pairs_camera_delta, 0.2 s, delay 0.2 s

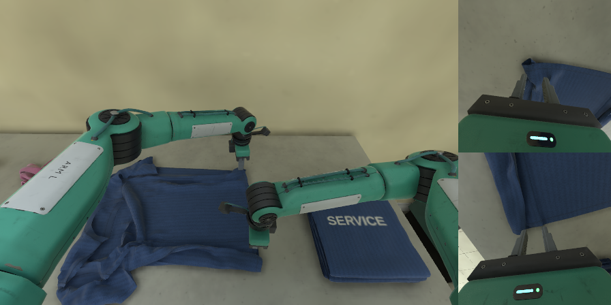R 77 255 606, 0 70 72, 7 -72 69, 31. L 44 42 814, 0 70 71, 9 71 -70, 34. Base. Head 0 46. Camera 1489, 0 -69 -72

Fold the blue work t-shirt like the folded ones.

R: position x=-6 y=+18 z=+19 rotation rx=-0.1 ry=-2.8 rz=-2.8 | L: position x=+13 y=+20 z=+20 rotation rx=+0.4 ry=+2.4 rz=+1.8 | base forward=+0 left=+0 turn_left=+0.0
